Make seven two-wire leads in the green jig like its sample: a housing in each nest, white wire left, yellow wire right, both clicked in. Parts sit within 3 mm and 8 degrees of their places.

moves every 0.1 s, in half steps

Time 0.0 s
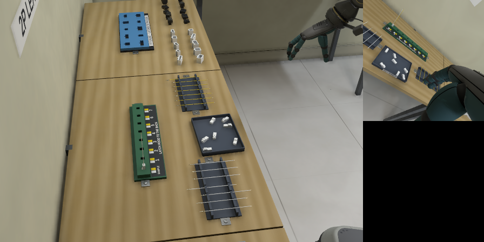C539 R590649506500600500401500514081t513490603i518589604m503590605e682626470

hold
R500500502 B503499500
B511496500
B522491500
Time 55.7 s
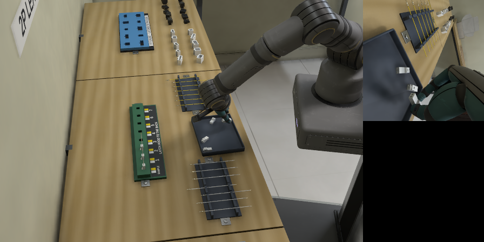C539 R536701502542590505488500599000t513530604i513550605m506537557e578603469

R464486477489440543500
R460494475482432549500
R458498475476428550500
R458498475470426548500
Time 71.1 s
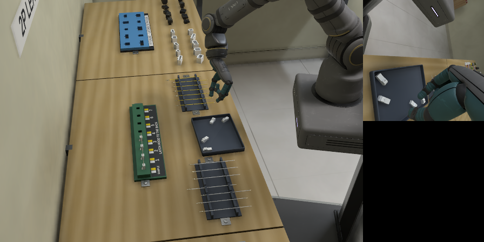C539 R526686510464592485560510421009t513524605i513555605m505537562e575590501

R590476531494470473500
R547486516
R518494505499494492500
hold
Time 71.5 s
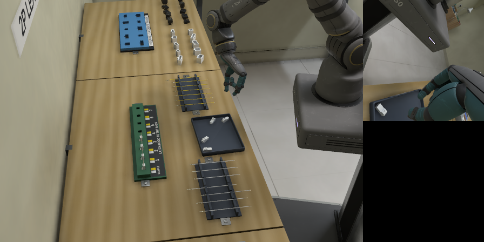C539 R539683513477595478570501429009t513524605i513555605m505537562e576589501

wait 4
R498500500
hold
hold
hold
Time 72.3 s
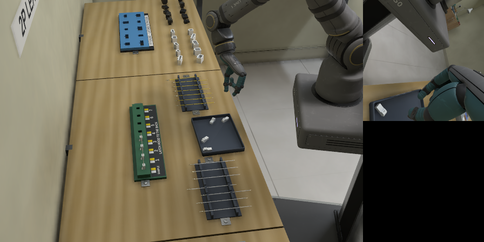C539 R538683513478595478571500429009t513524605i513555605m505537562e576589501

R500512502
R500528502
R500554502
R500572502
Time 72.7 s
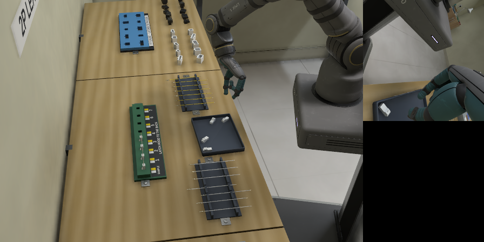C539 R538687513478595478571500429009t513524605i513555605m505537562e573591501

R500572502
R500556502
R500532500
hold
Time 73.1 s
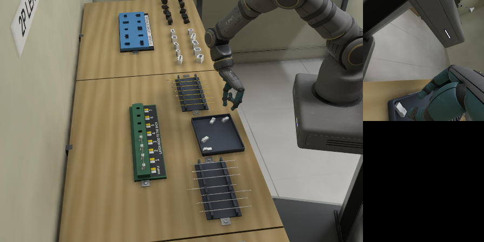C539 R538698513478595478571500429009t513524605i513555605m505537562e568597502

hold
hold
hold
R496508498498500502500t500507499i500496500
R491518493494500506500
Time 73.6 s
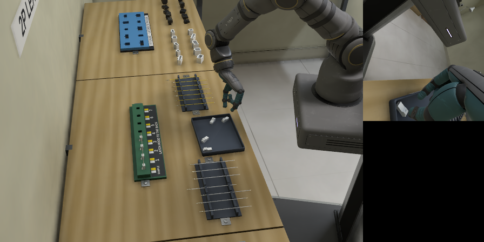C539 R538698513478595478571500429008t513525605i513554605m505537562e568597502

R487530489491502507500i500496500
R485534487491502507500t500504500i500496500
R489530489494502506500t500503500i500496500
R494524494t500503500i501496500
